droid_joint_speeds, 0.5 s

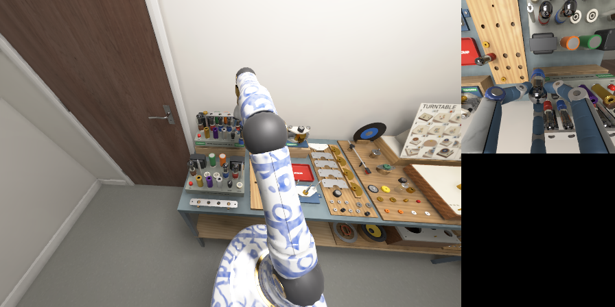R joints -28 38 -27 64 16 79 -51, 607 130 1129, 4 -1 -100, 56 83 1, 22, tips 0 -19 146, 16 10 146, -16 10 146. Torso joints 590. Base. Head 3 48. Camera 19 156 1613, 67 4 -74, 5 -100 0

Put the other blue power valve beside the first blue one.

[-0.56, -0.30, -0.10, 0.56, -0.05, -0.21, 0.59, 0.95, 0.000, 0.000, 0.000, 0.000, 0.000, 0.000, 0.000, 0.000, 0.000, 0.002, 0.000, 0.000, 0.000, 0.00, 0.00]
